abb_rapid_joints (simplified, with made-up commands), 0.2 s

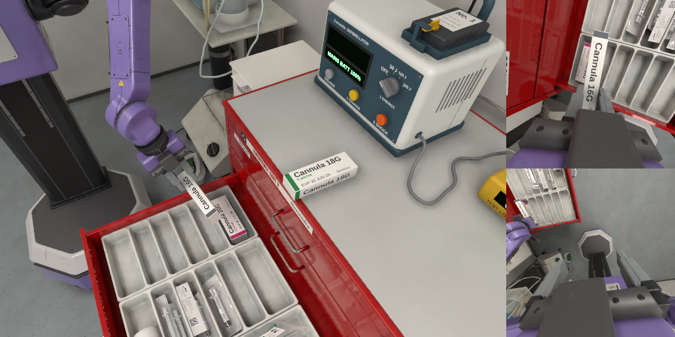R joints 137 13 83 77 86 131 -161, 419 0 1186, 0 0 -100, 0 -100 0, 94. L joints 133 29 13 108 -72 -50 77, 513 344 790, 19 31 -93, 12 -95 -29, 27. Torso joints 671. Camera 1047 257 1436, -58 29 -76, 46 89 -2
T_ROB_R: MoveAbsJ [136.8,13.3,82.9,76.9,86.4,130.7,-161.3], v10, fine, tool0;
T_ROB_R: g_MoveTo 94.0;
T_ROB_L: MoveAbsJ [132.6,29.0,13.1,107.9,-72.1,-50.0,76.8], v10, fine, tool0;
T_ROB_L: g_MoveTo 27.1;
Set_torso [671.3];

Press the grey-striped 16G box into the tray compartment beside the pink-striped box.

T_ROB_R: MoveAbsJ [136.9,13.3,82.8,76.8,86.4,130.8,-161.5], v10, fine, tool0;
T_ROB_L: MoveAbsJ [129.2,41.1,10.5,109.2,-91.4,-32.2,73.0], v300, fine, tool0;
T_ROB_L: g_MoveTo 25.2;
Set_torso [670.5];
